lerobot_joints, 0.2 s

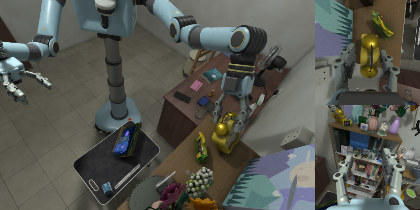R joints 51 -1 78 65 -71 123, 685 -36 1464, 49 86 -10, 86 -47 20, 64. L joints 88 27 34 15 -86 -70, 724 535 1487, 62 4 -78, -56 -67 -48, 53. Torso joints 703. Camera 977 294 1898, -57 6 -82, -7 99 12
{"right_j1.pos": 51.0, "right_j2.pos": -0.9, "right_j3.pos": 78.0, "right_j4.pos": 64.8, "right_j5.pos": -71.3, "right_j6.pos": 122.9, "right_grip.pos": 61, "left_j1.pos": 88.0, "left_j2.pos": 27.0, "left_j3.pos": 33.8, "left_j4.pos": 14.8, "left_j5.pos": -85.9, "left_j6.pos": -69.6, "left_grip.pos": 51, "t1.pos": 702.7}

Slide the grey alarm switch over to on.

{"right_j1.pos": 51.0, "right_j2.pos": -0.9, "right_j3.pos": 78.0, "right_j4.pos": 64.8, "right_j5.pos": -71.3, "right_j6.pos": 122.9, "right_grip.pos": 61, "left_j1.pos": 90.1, "left_j2.pos": 26.6, "left_j3.pos": 30.3, "left_j4.pos": 13.2, "left_j5.pos": -83.6, "left_j6.pos": -70.8, "left_grip.pos": 51, "t1.pos": 702.7}
